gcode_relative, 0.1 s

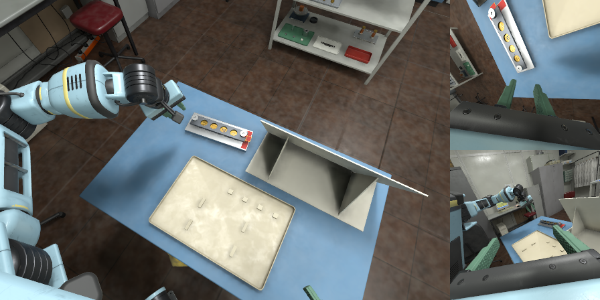R 422 -40 289, 2 100 -7, 100 -2 -4, 110. L 483 529 191, 34 20 -92, -94 8 -33, 37. Base. Camera 364 67 783, 26 39 -88, 84 -54 1

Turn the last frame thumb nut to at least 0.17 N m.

M2
